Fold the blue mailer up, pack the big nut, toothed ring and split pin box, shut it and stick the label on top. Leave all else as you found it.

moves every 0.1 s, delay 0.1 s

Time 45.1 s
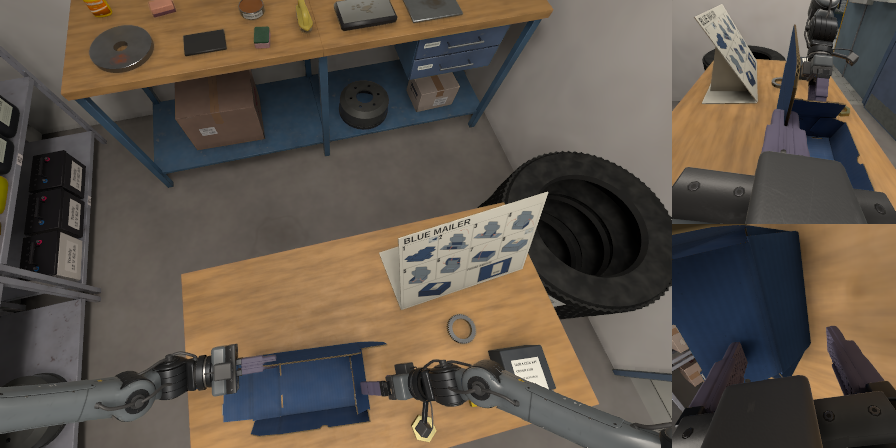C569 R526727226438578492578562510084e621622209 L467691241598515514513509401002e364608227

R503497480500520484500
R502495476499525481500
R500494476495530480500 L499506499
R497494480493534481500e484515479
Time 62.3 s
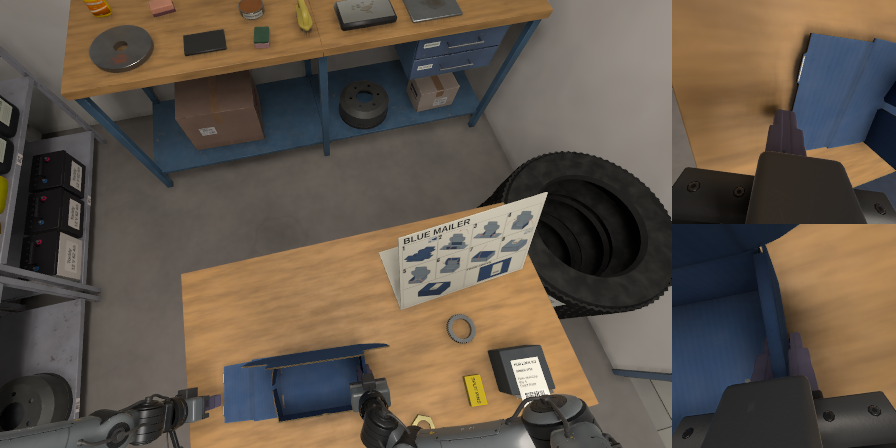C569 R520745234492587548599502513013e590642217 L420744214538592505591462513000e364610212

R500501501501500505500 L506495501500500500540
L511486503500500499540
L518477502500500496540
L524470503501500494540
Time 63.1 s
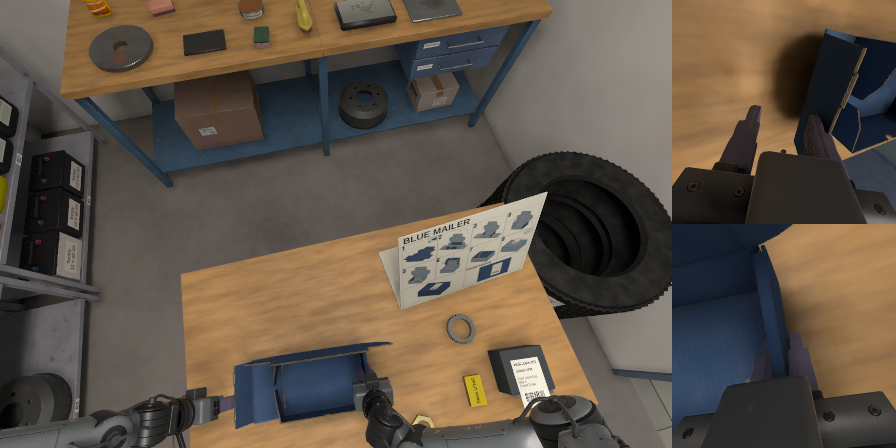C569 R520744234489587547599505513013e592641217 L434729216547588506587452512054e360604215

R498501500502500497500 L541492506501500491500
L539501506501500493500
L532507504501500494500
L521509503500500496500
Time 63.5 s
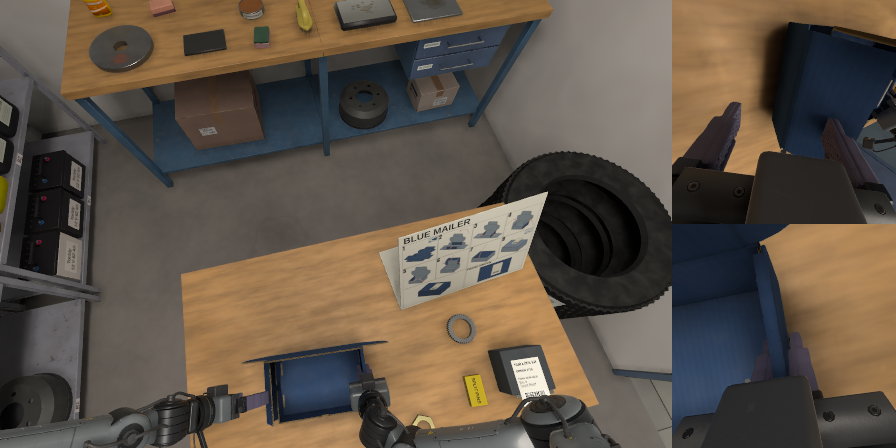C569 R520744234494588548599500513013e590642217 L451725219558581508581442511085e363609214

L510506501500500498500
hold
hold
L515503505502499503467
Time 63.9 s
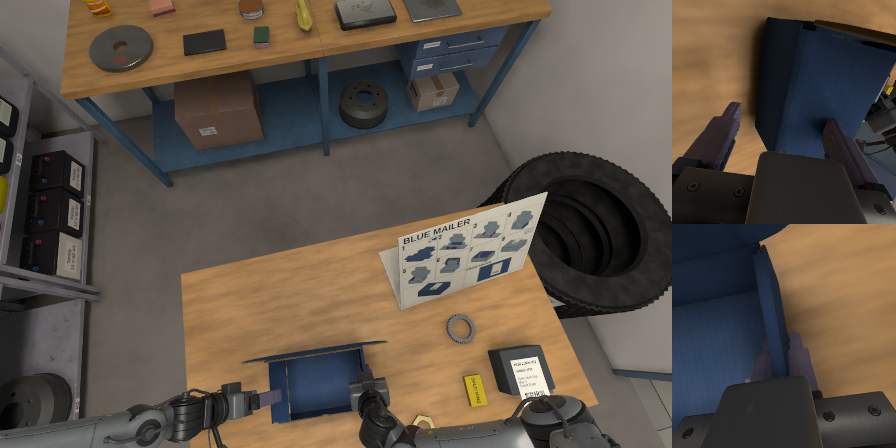C569 R520745234494588548599500514013e590642217 L457727219561578508578438511085e366613213

L528505510504498506500
L526504509505498509500e514518498
L513502506505498511500
L505502503504497513500
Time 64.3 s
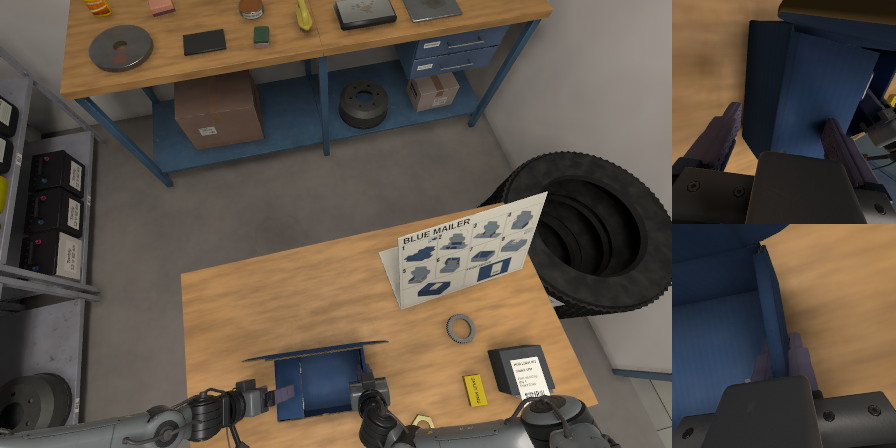C569 R520745234494588548599500513013e589642216 L466728222553583514583445509078e372621212

L501503503503497513500
L501502502502498509500
hold
hold
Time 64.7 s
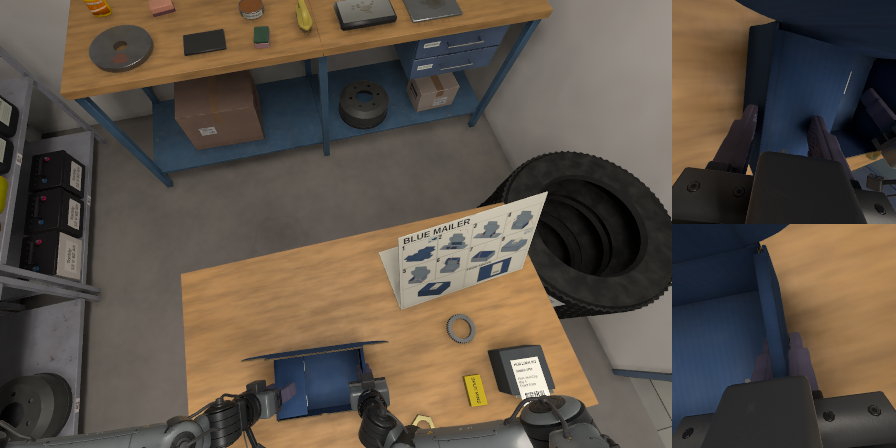C569 R520744234494587548599500512013e589642216 L467729223540590519590458509053e375624209

hold
L499502501502499503500
L499504502505498507500
L501507503508497510500
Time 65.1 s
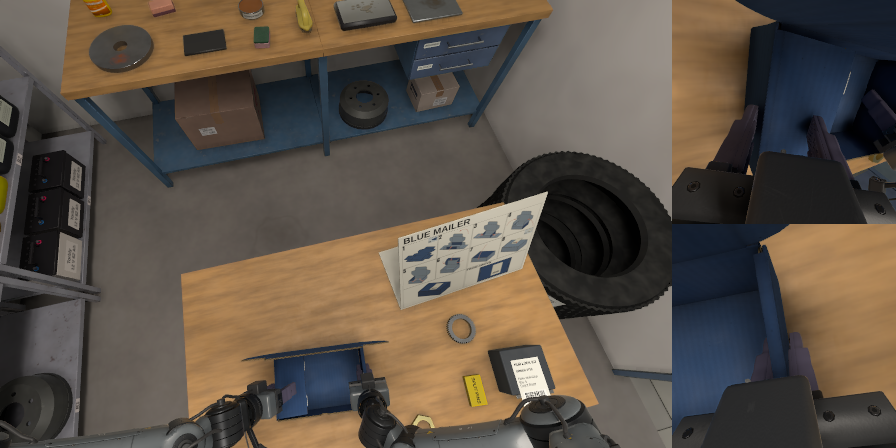C569 R520745234494588548599500512013e589642216 L467729223538590520591459509053e375624209

L500509504511497513500
L500512505512496514500
L499515506513496514500
L498517507512496514500
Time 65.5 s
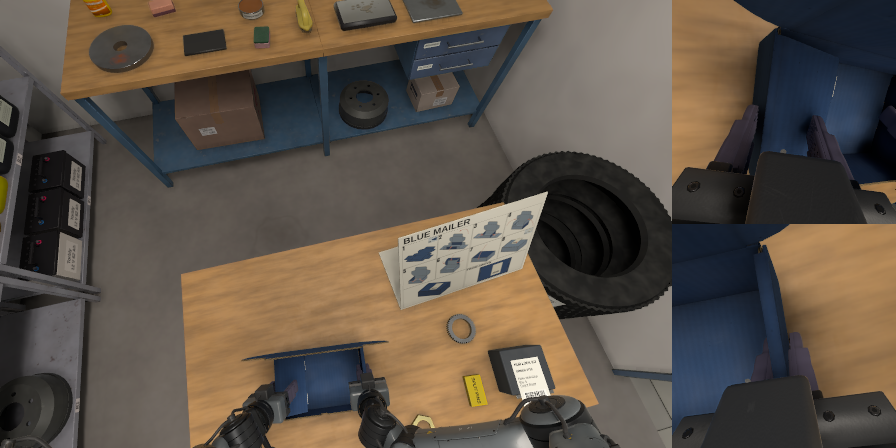C569 R520745234494588548599500512013e589642216 L467734225519591537597477509052e388634200

L496517507510496515500
L492516505506497517500
L489513502503497518460e535515496
L488510501501498515460
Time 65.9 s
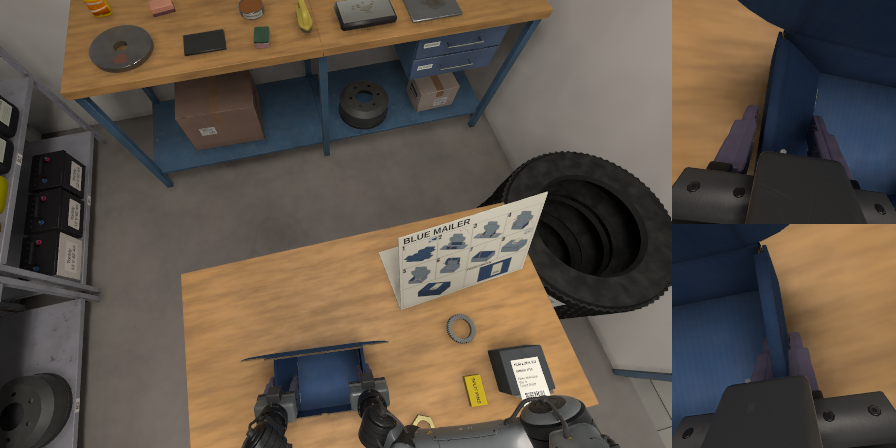C569 R520745234494588548599500512013e589642216 L465740227499588548599495511052e401641196

L490507500499499511460
L493504500499499507500
L498501500
R501501499 L496501500500500501460
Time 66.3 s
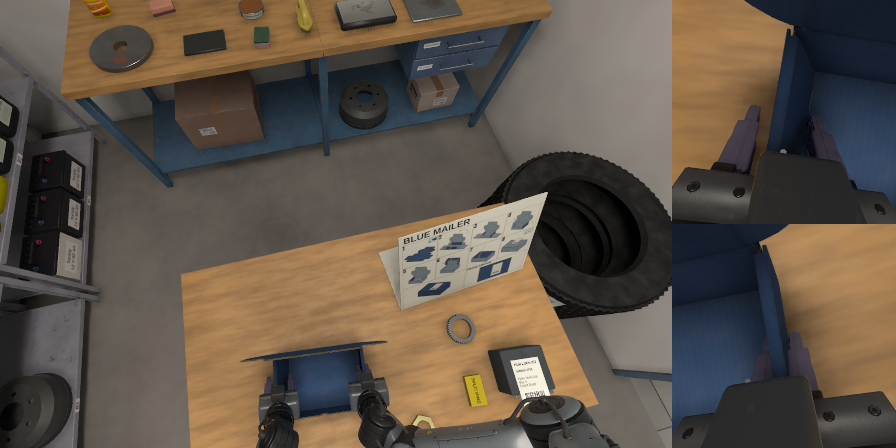C569 R519744234494587548599500513013e589642216 L462743227484586548598511513038e409644196

L496502500500500501490
L501502501500499502492
L501502501500499502492
L501501501500499502490
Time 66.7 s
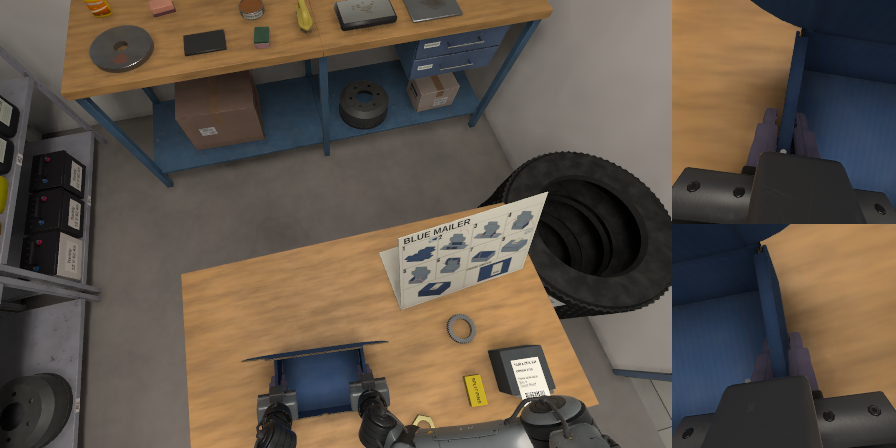C569 R520745234494588548599500513013e589642216 L461743227485586548599510513022e408644196

L500500500500500501477
hold
hold
hold
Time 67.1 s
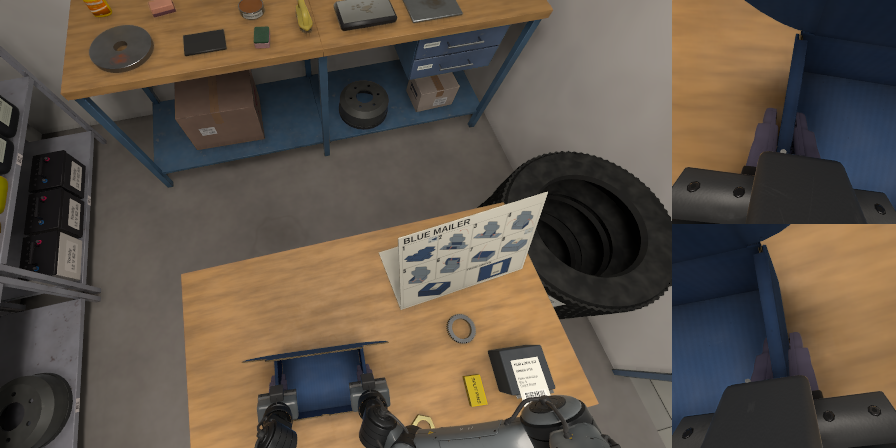C569 R520745234494588548599500513013e590642216 L461743227485586548599511513017e408644196

hold
L500501500500499503500
hold
hold
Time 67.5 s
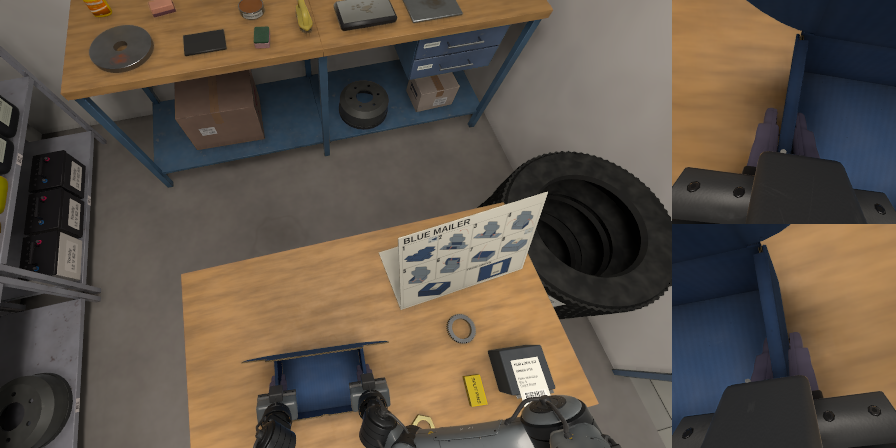C569 R520745234494588548599500513013e590642216 L461743227486586548599509513016e407643196

R502500501503500494509e487504504 L500505501500499504509
R505500501504500488500 L500508501
R505503501504500489500 L500510501
R504506501 L500513501
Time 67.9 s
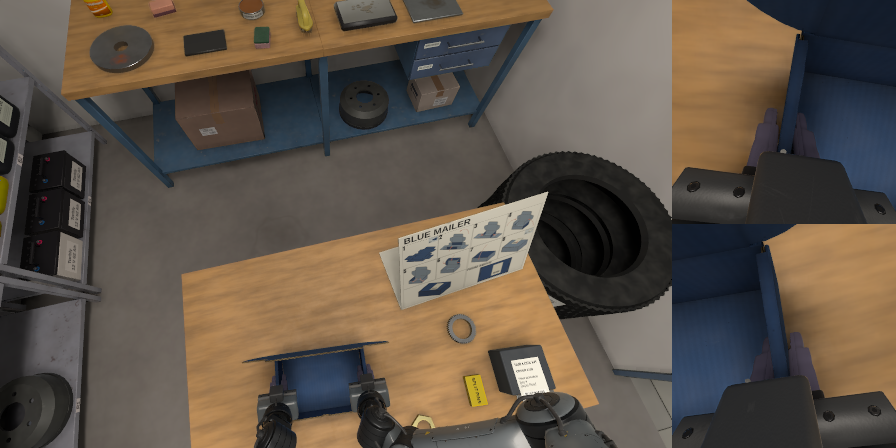C569 R521745234499587549599494514015e588643217 L461743227485587548599509513017e408644196

R503508501503501494509 L500515501500500503509
R502511501503501496509 L500514501
R502513501 L500513501501500502509
R502514501503500497509 L500514502
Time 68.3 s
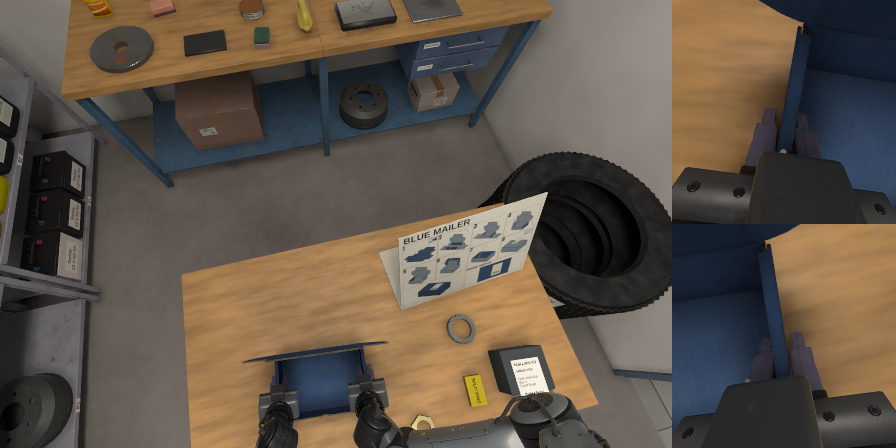C569 R521745234502587549599490514018e586643217 L461746227484588545599511513019e408644196

L500513503504500502500
R501513502504501498500
R501512502
hold
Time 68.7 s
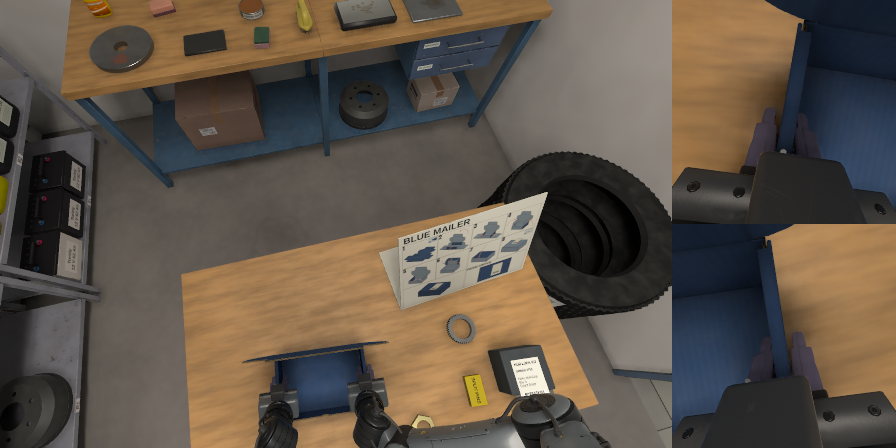C569 R521745233502588547598490515018e586643217 L461746226485588544599511513019e408644196

hold
hold
hold
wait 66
R500507502505501501512 L500508503505500501511
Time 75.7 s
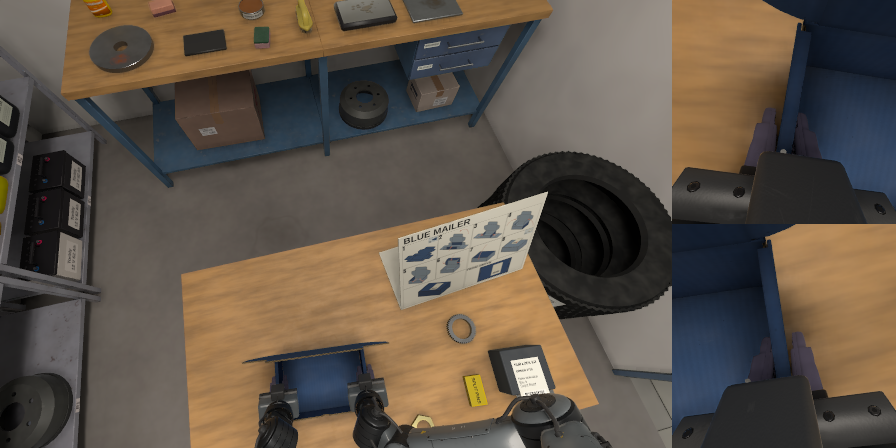C569 R521745233502588547598490515018e587643217 L461746226485588544599511513019e408644196

R500503502505502502516 L501504503506501499515
R501500502505502501500 L501501503506501499500
R501499502 L500499503
L500500502
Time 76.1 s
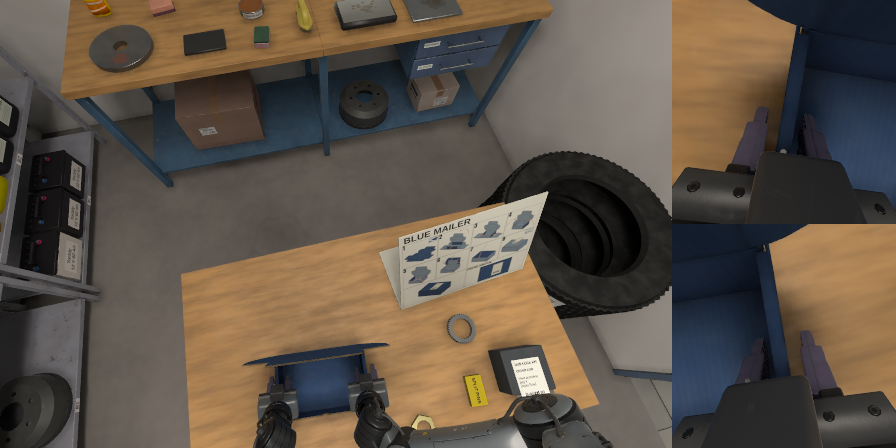C569 R521744234501587549599492513034e587643217 L461744227486588546599509513034e407643196

R500501501
hold
hold
hold
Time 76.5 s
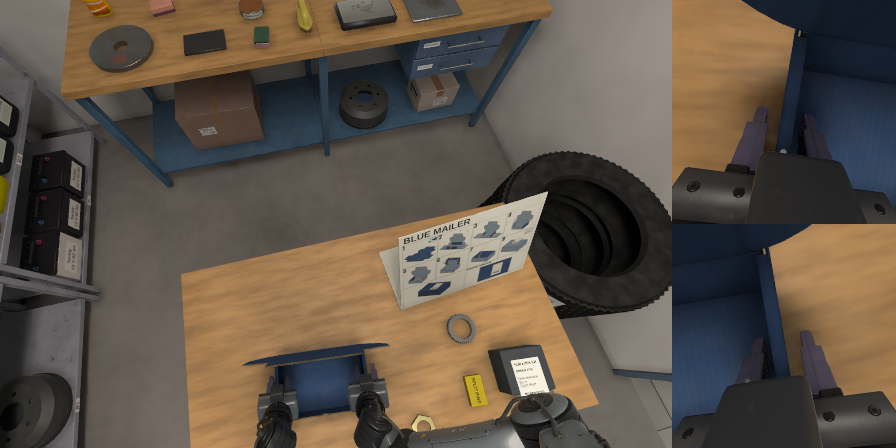C569 R521744234501586550599491513034e586643217 L461744227486587548599509513034e408644195

hold
R499490500 L500492499
R499477499 L500481498
R499462498e510496500 L501468496
R502454495500499500540e514497489 L500460495e489491482
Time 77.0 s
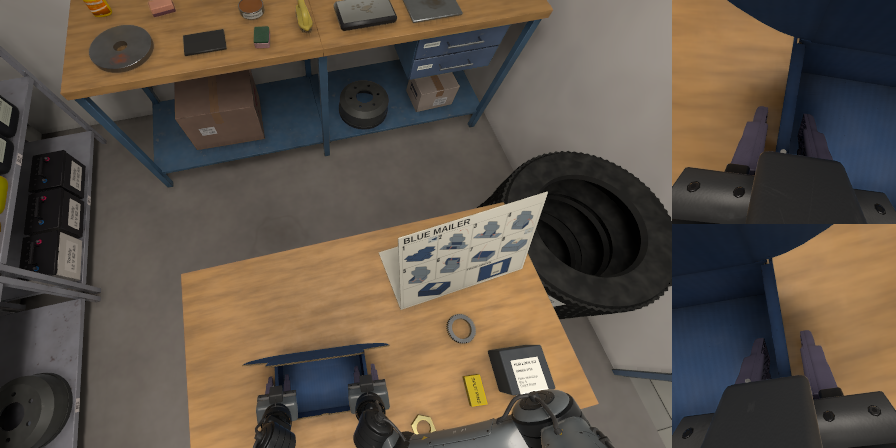C569 R521737234501586551599491513034e589642218 L461738227486586548599509513034e405642194

R513461480496498500540e523495477 L496463493499503498500e481484474
R525474465493497500540e534490465 L490471494498507496500e470479478
R534488453491495500540e543483459 L486481497497511494500e459474492
R540500448489493500536e546474468 L486488498496514492500
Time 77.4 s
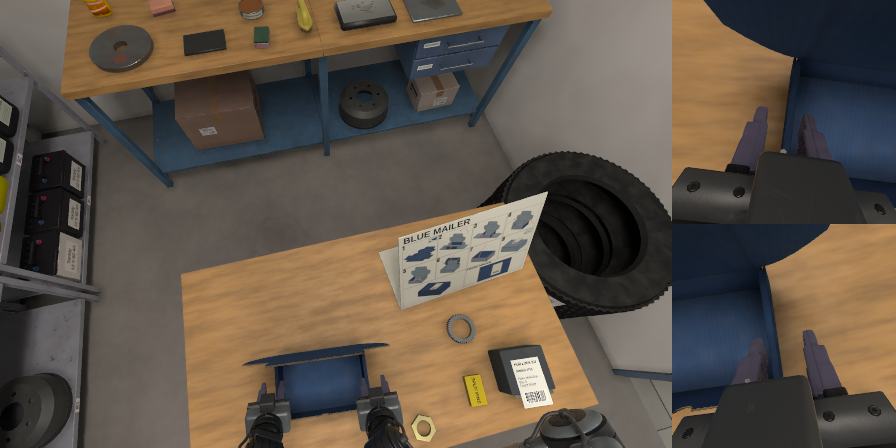C569 R526722226499589545598493516046e598640210 L459724224491588547600506507034e397636187

R545510451488493500500e546467483 L485492498495515491500
R548519458488493500500e543464492 L483494498495515490500
R550530466487492500500e536465497 L482494497495515490500
R549537474488493500500e525473501 L482494496494516491500
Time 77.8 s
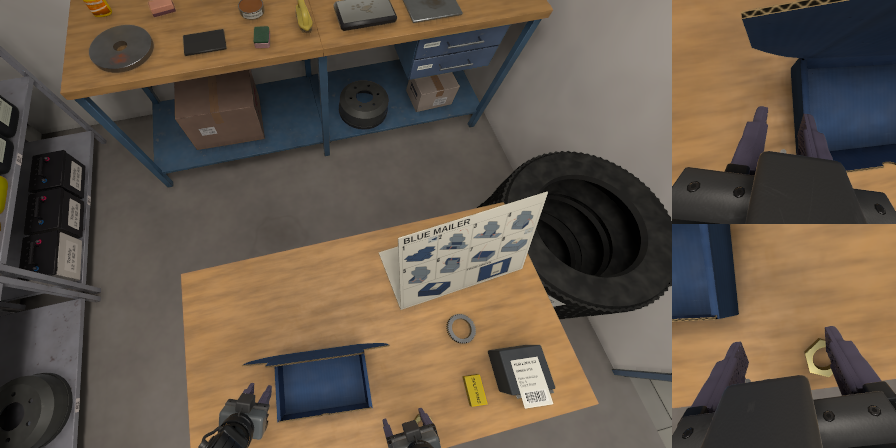C569 R548727203495596526596497529082e621623200 L452719223515591539598491483034e372618198

R534534485492496500500 L482494497494516491500
R515527493496499500500 L481495496494515491500
R503515498 L484496496495512492500
R502505500499500500500 L489497497497508494500
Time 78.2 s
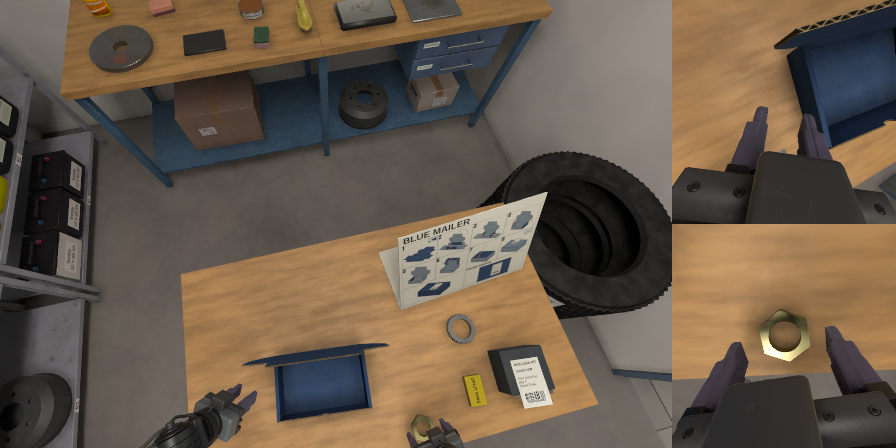C569 R560740197494598517594500534082e622621200 L444716222534590526590477463034e360604209

R502501500 L495499498498504497500
L498500499499502499500
hold
hold
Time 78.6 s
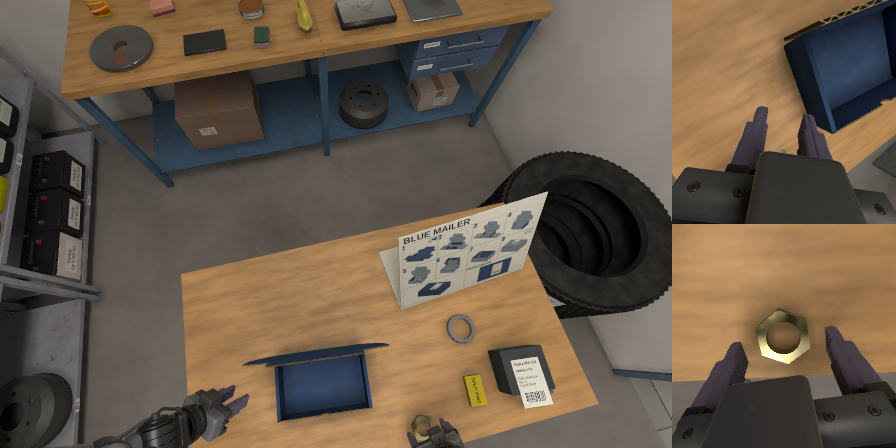C569 R560741197494599516594500534082e622621201 L442716221539589522587472458034e359601211

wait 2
L500501501
R499501501
L501501501
hold
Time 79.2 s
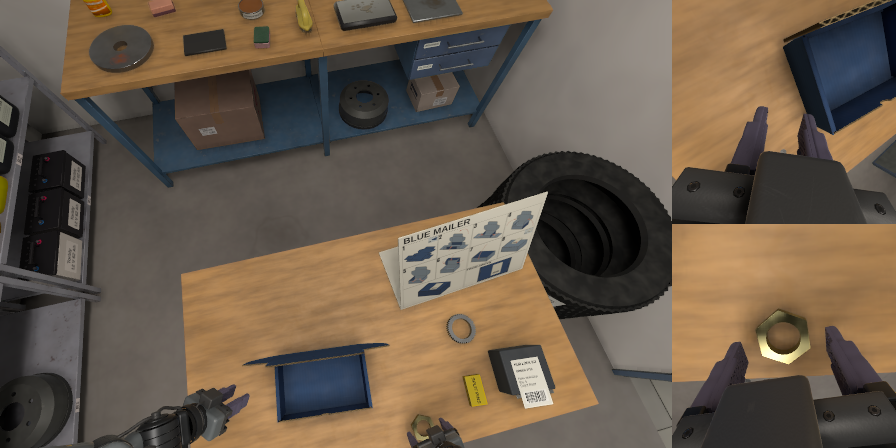C569 R560741197494599516594500534082e622621201 L442716221539589522586472458034e359601211

hold
hold
R500506500
R500512500
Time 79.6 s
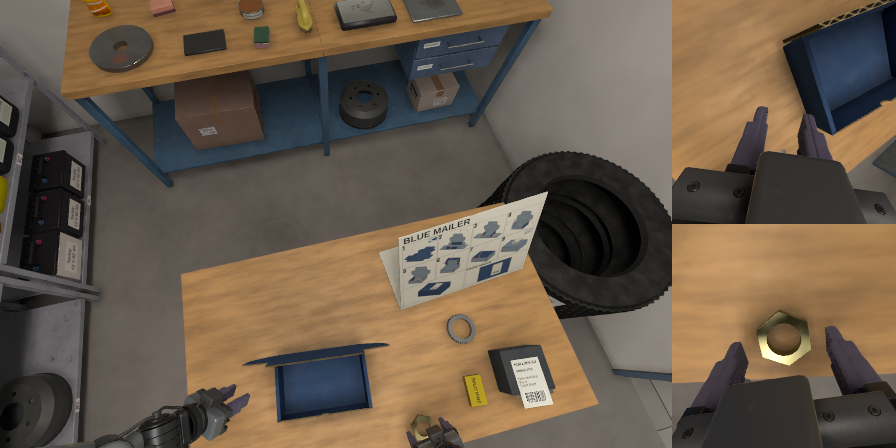C569 R560741197494599516594500534082e622621201 L442716221539589522586472458034e359601211

R499514500
R499513500
R500508500
hold
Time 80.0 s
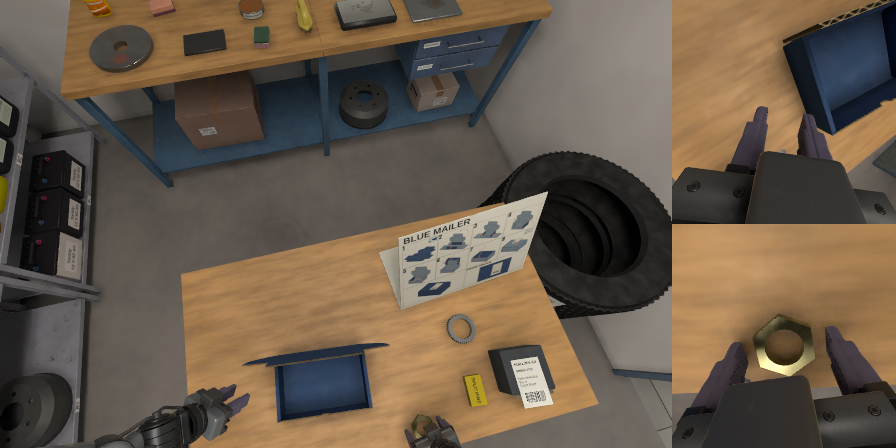C569 R560747197494598516594500534082e619625201 L442716221539589522586472458034e359601211

L500500500
hold
R500500500500499500460
R500500500500499500460
R501500500500500500460
R500500500500500500460
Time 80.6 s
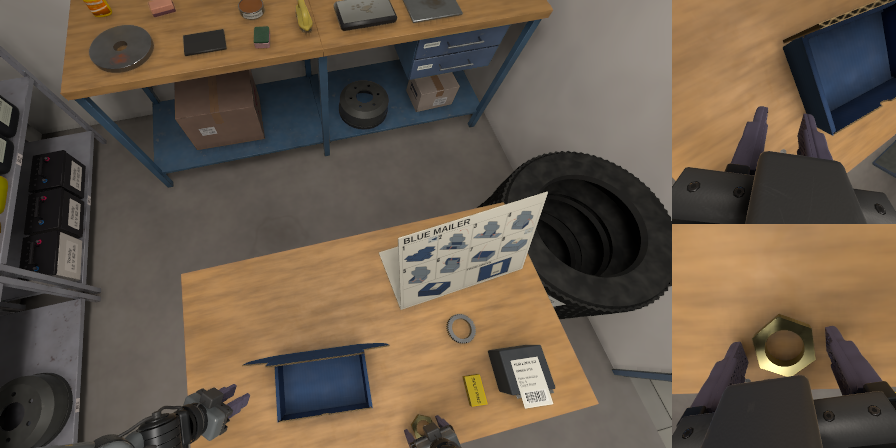C569 R560747197494599516594500535080e619625201 L442716221539589522586472458034e359601211

R500500500500500500460
R500500500500500500490
R500500500500500500490
R500500500500500500490
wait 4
R500491500
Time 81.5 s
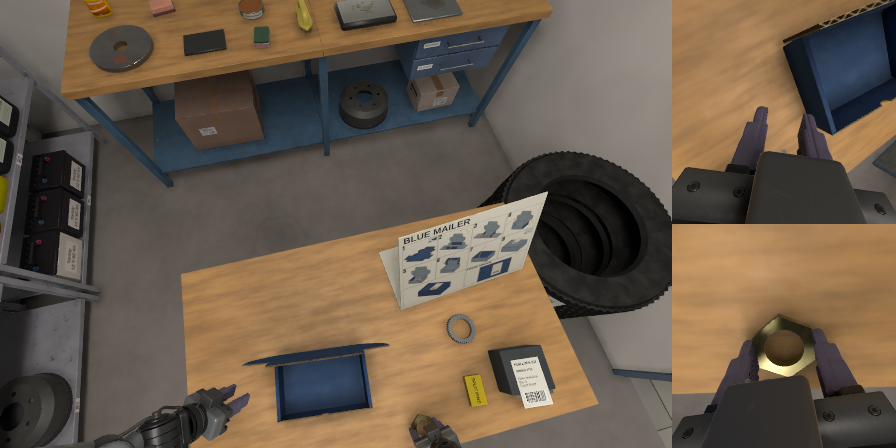C569 R560747197494599516594500535056e619625201 L442716221539589522586472458034e359601211

R499480501e509490502
R495468502500501500500e513486503
R487459505e512486501
R468459513500503500500e502498503
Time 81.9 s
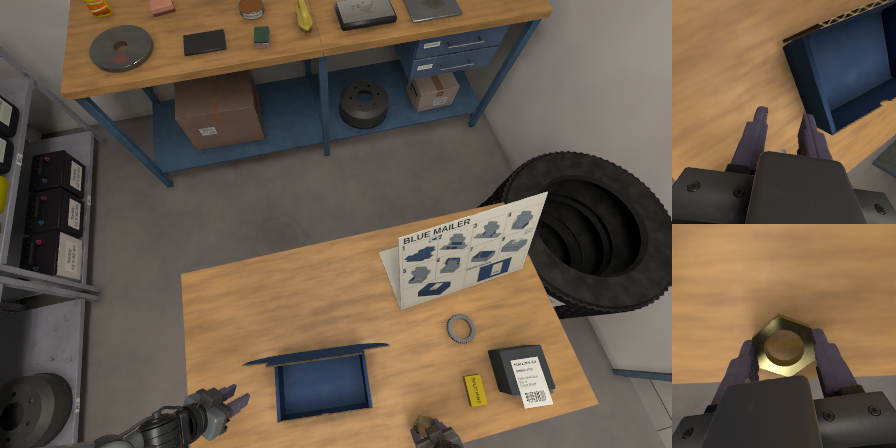C569 R558736198494599516594500534056e624619201 L442716221540589522586472458034e359601211

R450466521500505500500e487514508
R440476528501506500500e475526512
R439485531501506500500e467531512
R438493535500506500500e462533507
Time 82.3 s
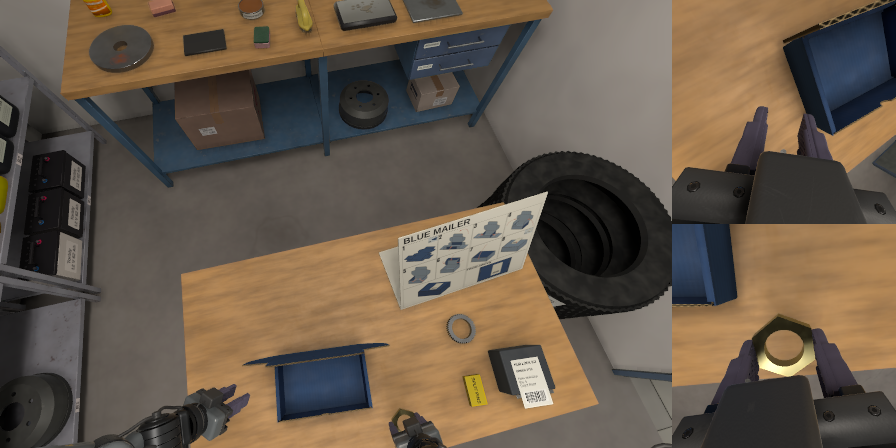C569 R537723208496598517596500527056e615629206 L442716221539589522586472458034e359601211

R438498536500506501500e457533500
R439500537500505501500e452531496
R439501536500505500500
R441504536500506500500
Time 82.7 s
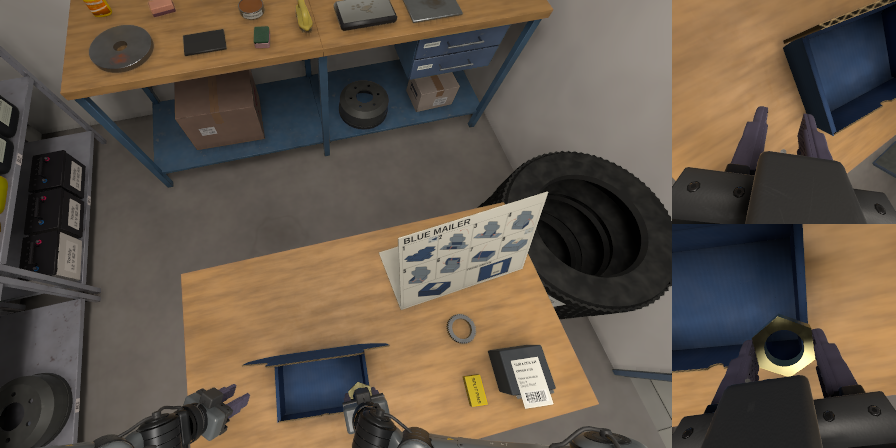C569 R510722224497598517598500519056e593642205 L442716221539589522586472458034e359601211

R446511532500506500500
R466527520
R486541509
R499544501
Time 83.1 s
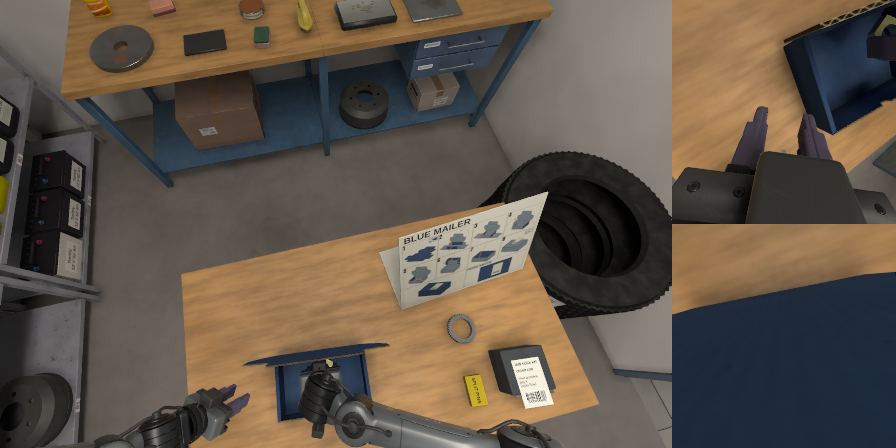C569 R490731235499599517599499512056e573649204 L442716221539589522587472458034e359601211

R501538500
R501525500
R500513499
R501505499
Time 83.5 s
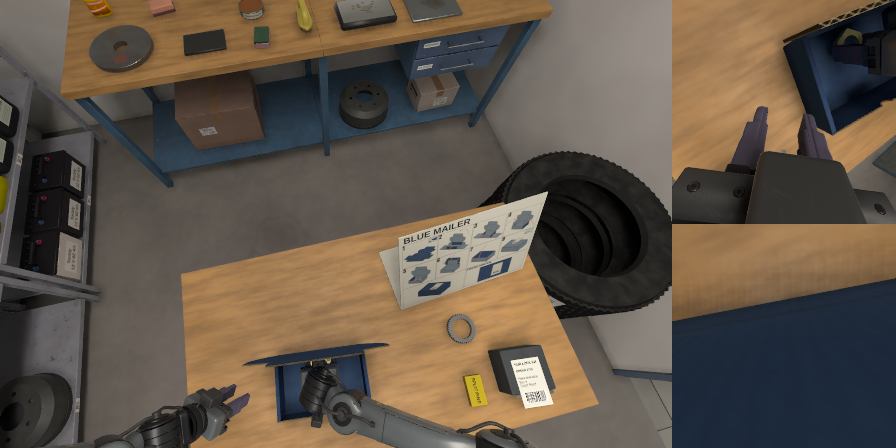C569 R490745235498599517599500513056e568650203 L442716221539589522586472458034e359601211

hold
hold
R500500500
R500500500500500500515
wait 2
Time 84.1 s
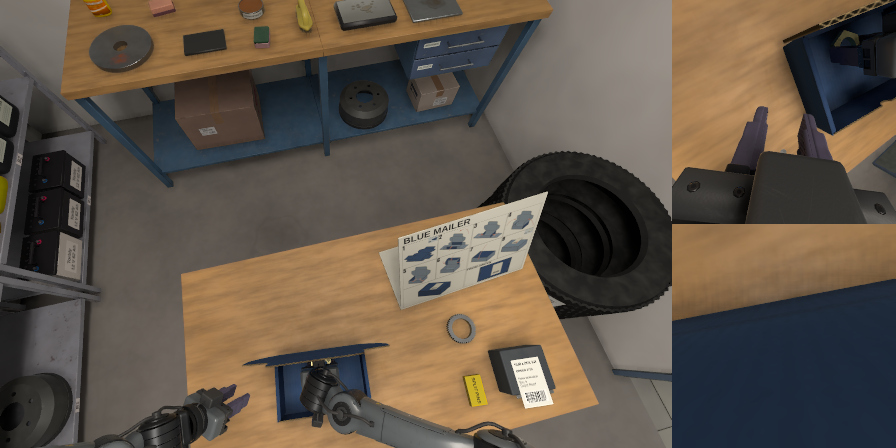C569 R490746235498599517599500513056e568650203 L442716221539589522586472458034e359601211

hold
hold
hold
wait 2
R500488500
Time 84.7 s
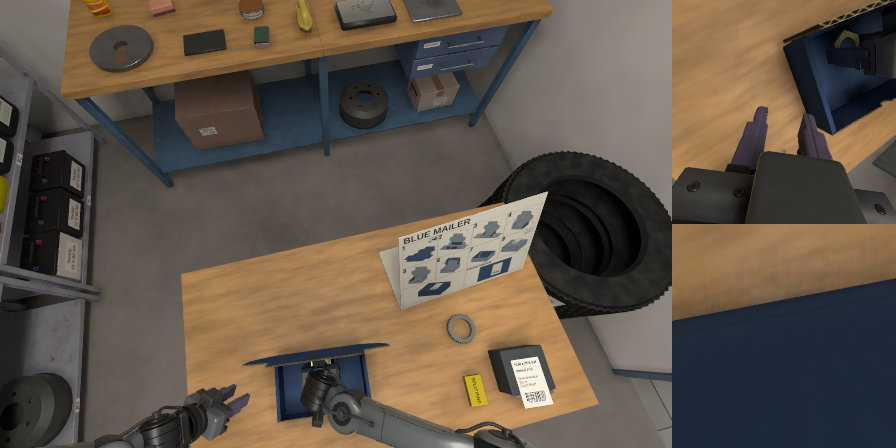C569 R490746235498599517599500513071e568650203 L442716221539589522586472458034e359601211

R500475499
R501461498
R503453498500500500463
R518457499
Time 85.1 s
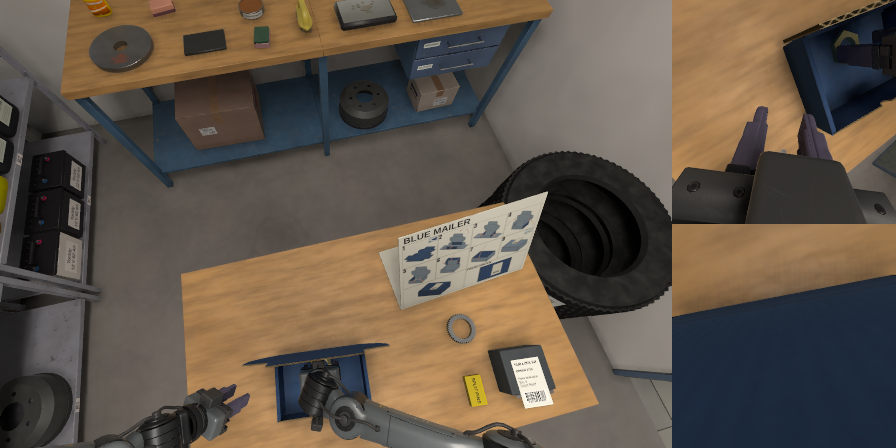C569 R490733235498598517599500513071e575648204 L442716221540589522586472458034e359601211

R536468499 L500500500
R555483499e551483489
R566496499e555478479
R571501500e552473470
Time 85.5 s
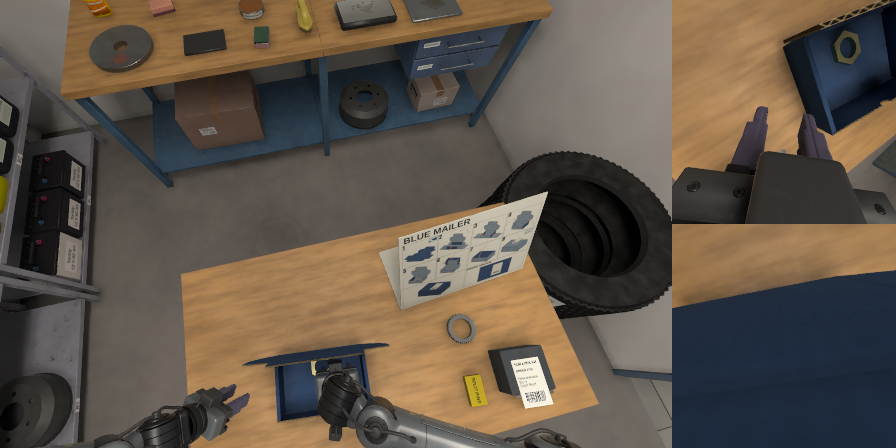C569 R508721234498598517599500513039e596642198 L442716221540589522586472458034e359601211

R571503501e546470466
R569505507e539470470
R569507513e532472479
R567509520e527476491
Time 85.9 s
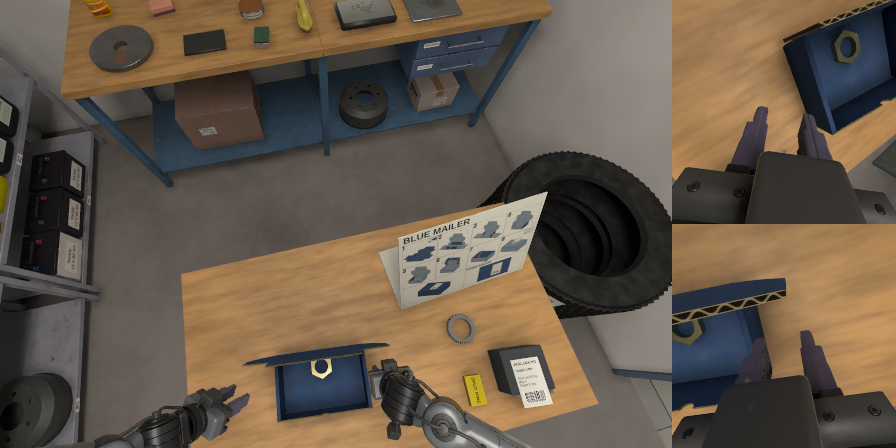C569 R535723235498599517599500513034e610632188 L442716221540589522586472458034e359601211

R565512524e522480501
R564513527e519482507
R564513527
R564513527
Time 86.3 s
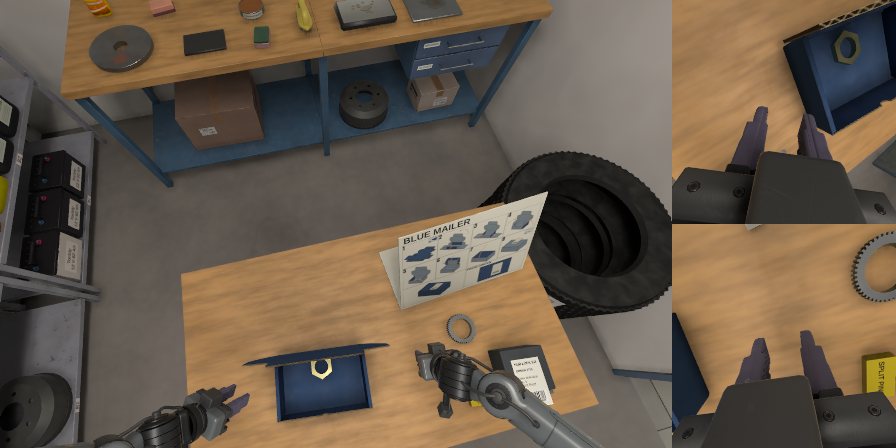C569 R564727245498598517599500513034e620622187 L442716221539589522586472458034e359601211

R563513526
R563514526
R559515524
R539518517
